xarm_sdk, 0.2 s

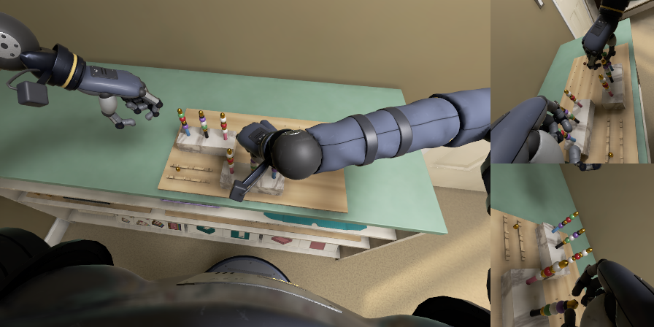R 403 27 155, 23 -9 -97, 69 72 9, 9, tips 18 30 106, 18 64 108, 6 44 74, -10 41 64, -22 40 57. L 399 279 241, -5 -4 -100, -58 81 0, 11, tips 18 -29 106, 18 -65 108, 6 -43 74, -10 -41 66, -22 -39 60. Base. Head 8 60. Camera 116 10 609, 50 7 -86, 14 -99 0
right.set_servo_cartesian([403.4, 27.4, 154.6, 174.7, 13.1, 135.1])
right.set_gripper_position(82)
right.move_thumb(17.8, 29.7, 106.4)
right.move_index(17.6, 64.2, 107.8)
right.move_middle(5.9, 43.6, 73.9)
right.move_ring(-9.9, 40.8, 63.9)
right.move_little(-21.9, 39.7, 57.3)
left.set_servo_cartesian([398.7, 278.6, 241.2, -179.8, -3.9, -144.5])
left.set_gripper_position(94)
left.move_thumb(17.8, -28.5, 106.1)
left.move_index(17.6, -65.0, 107.7)
left.move_middle(6.2, -43.3, 73.8)
left.move_ring(-10.1, -40.6, 65.6)
left.move_little(-21.7, -39.1, 59.5)
base.move(0.0, 0.0, 0.0)
head.move(8.2, 59.8)

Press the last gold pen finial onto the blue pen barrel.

right.set_servo_cartesian([403.6, 26.6, 156.5, 174.7, 13.1, 135.1])
right.set_gripper_position(83)
right.move_thumb(18.0, 29.9, 106.2)
right.move_index(17.5, 64.0, 107.7)
right.move_middle(5.9, 43.8, 74.4)
right.move_ring(-9.9, 40.8, 64.5)
right.move_little(-21.8, 39.7, 58.5)
left.set_servo_cartesian([398.9, 278.8, 240.1, -179.8, -3.9, -144.4])
left.set_gripper_position(95)
left.move_thumb(17.5, -28.6, 106.7)
left.move_index(17.4, -64.6, 107.6)
left.move_middle(6.2, -43.4, 73.5)
left.move_ring(-10.2, -40.5, 65.4)
left.move_little(-21.3, -38.8, 59.2)
